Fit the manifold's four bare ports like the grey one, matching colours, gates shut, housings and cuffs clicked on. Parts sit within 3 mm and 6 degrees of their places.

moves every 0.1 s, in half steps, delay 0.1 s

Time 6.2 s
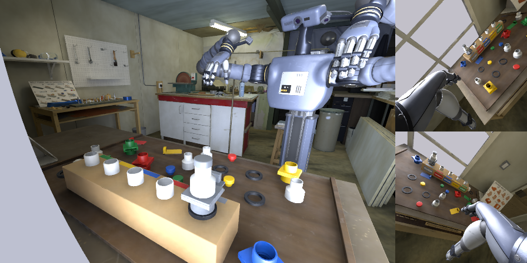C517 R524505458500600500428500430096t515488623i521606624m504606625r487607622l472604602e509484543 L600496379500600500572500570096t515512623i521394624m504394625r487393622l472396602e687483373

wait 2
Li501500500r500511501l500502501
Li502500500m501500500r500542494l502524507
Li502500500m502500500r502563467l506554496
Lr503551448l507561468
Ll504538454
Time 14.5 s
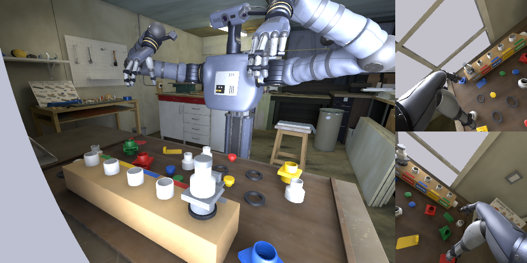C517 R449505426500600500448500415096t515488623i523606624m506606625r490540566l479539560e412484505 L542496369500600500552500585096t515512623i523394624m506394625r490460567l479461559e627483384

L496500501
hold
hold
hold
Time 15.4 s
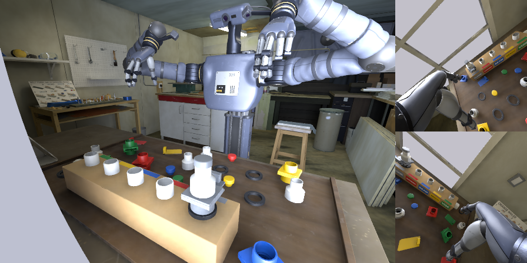C517 R450505424500600500449500414096t515488623i523606624m506606625r490540566l479539560e412485503 L544496369500600500551500586096t515512623i523394624m506394625r490460567l479461559e629483386

R477512483500498500500t500512501m500488500 L503524507t500488501m500512500
R460532469500496500500t500508501i501493501m500488500 L504554511500504500500t500492501i500507501m500512500
R444552457500494500500t500505500i501495500m500495500 L505582513500508500500t500495500i500505500m500505500
R431566448498494500500t500505500i500498500 L505606515500510502500t500495500i500503500r500500499
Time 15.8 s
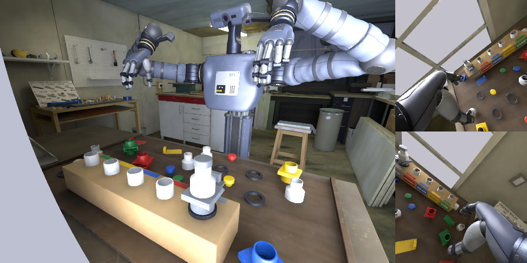C517 R445508420500600500451500413084t515498624i523598625m506595625r490540566l479539560e412487503 L544502370500600500552500585084t515502624i524402625m506405625r490460567l479461559e632486387

R426574443498494502500t500519501i499492501m500493500r500501498l500500498 L506618518498508502500t500481501i500508501m500507500r500500497l500499498
R426578443498494502500t500504500i500498500m500498500r500501500l500500499 L508624520498508500500t500496500i500501500m500502500r500500499l500499500
R426580445498494502500t500496500m501500500 L506624520500510500500t500504500m501500500l500500501
R426580445498494502500t500491499m500503500r500500501l500500501 L506624518500510502500i500498499r500500501e525528524
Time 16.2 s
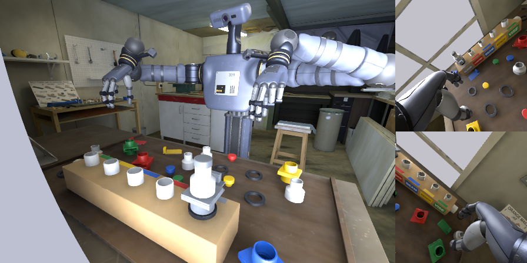C517 R430523408500600500455500411066t515510625i523591626m506590625r490541565l479539559e412495503 L546527374500600499558501582066t515490625i524409626m506410625r490460565l479461558e640495391

R426582443498494502500 L506622518500508502500m500498500
R426582443498494502500 L507616516500506502500
R428584445498494500500 L505606513500506502500
R428582443498494500500 L502580509
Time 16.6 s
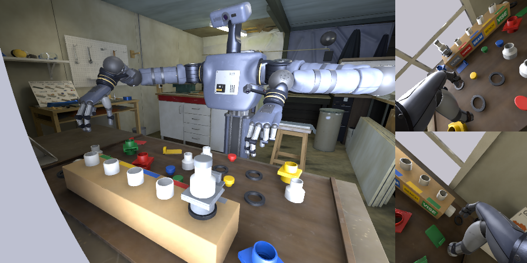C517 R414541396500600499459499409077t515501624i524592626m506593625r490541566l479539560e413501498 L547554378499600499563502578077t515499625i524407625m506407625r490460566l479461560e644502396

R430582446498494502500 L501556504500502500500
R437578451498494502500 L500532502
R446570457498496502500 L500516500
R460552467498498502500 L500506500
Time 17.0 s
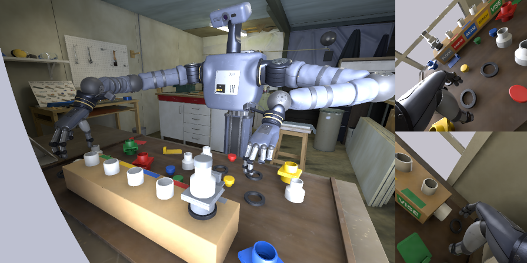C517 R399559385500600499463499407077t515501624i524593626m506593625r490541566l479539560e417509488 L547567379499600499565502576078t515499625i524407625m506407625r490460566l479461560e644506396

R476536478498498502500
R488520489
R495510495
R498504500
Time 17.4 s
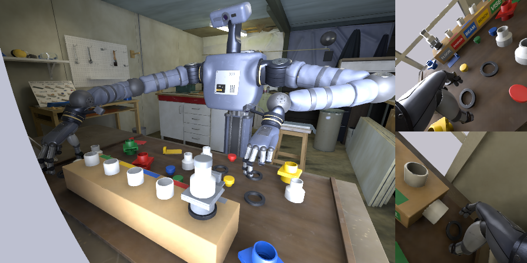C517 R393568380500600498465498406077t515501624i524593626m506593625r490541566l479539560e420512481 L547568379499600499565502576078t515499625i524407625m506407625r490460566l479461560e644507396

hold
hold
hold
L502502500t500497500i500506500m500505500
L502508500
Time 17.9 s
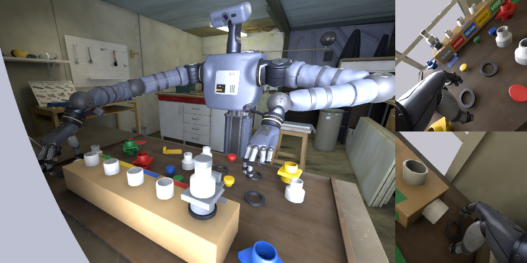C517 R393568379499600498465498406077t515501624i524593626m506593625r490541566l479539560e421513480 L547568379499600499565502576077t515499625i524407625m506407625r490460566l479461560e644507396

L500512500t500497500i500505500m500505500
L500512502t500497500i500502500m500503500
L500510500t500497500
L500510500t500497500
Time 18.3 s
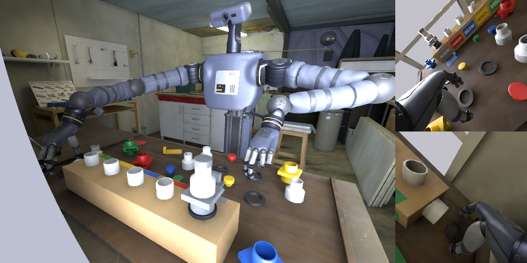C517 R393568379499600498465498406077t515501624i524593626m506593625r490541566l479539560e421513480 L547571379499600499565502576068t515496625i524413625m506413625r490460566l479461560e644507396

L500510500t500493500i500505500m500504499l500500499
L500512500t500498500i500501500m501500500l500499500
L500512500t500493500i500503500m500503500l500500499
L500512500t500502499i500498500m500498500l500500501
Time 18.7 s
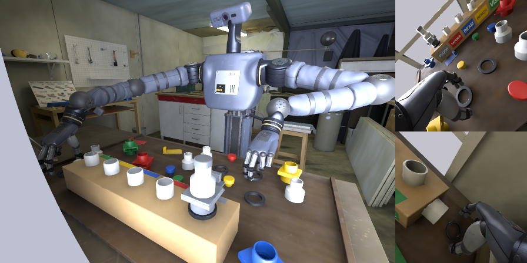C517 R393568379499600498465498406077t515501624i524593626m506593625r490541566l479539560e421513480 L547573379499600499565502576060t515491625i524416625m506416625r490460566l479461559e644508396

L500500500t500502500i500498500
Lm500498500
Lt500502500
hold
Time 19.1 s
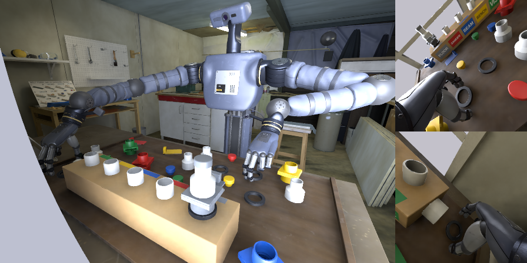C517 R393568379499600498465498406077t515501624i524593626m506593625r490541566l479539560e421513480 L547573379499600499565501576064t515493624i524414625m506414625r490460566l479461560e643509396

hold
hold
L500502500t500496500i500504500m500503500
L500504502498502500500t500494500i500506500m500505500
L502504502m500505500
